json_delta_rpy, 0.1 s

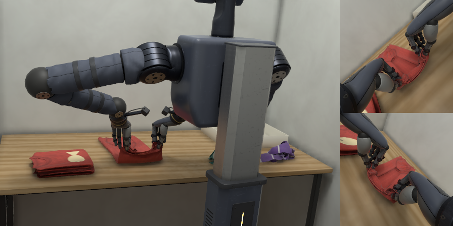R 359 63 80, 3 14 -99, 93 36 7, 0, tips 15 38 125, 22 53 126, 4 53 126, -12 47 121, -28 49 109. L 363 187 81, 2 -14 -99, -92 39 -7, 0, tips 15 -37 125, 21 -51 126, 5 -51 125, -13 -47 122, -28 -49 110. Base. Camera -1074 692 610, 88 -41 -24, -41 -91 7

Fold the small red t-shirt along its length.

{"right": {"position": {"x": -0.1, "y": -0.3, "z": 0.3}}}
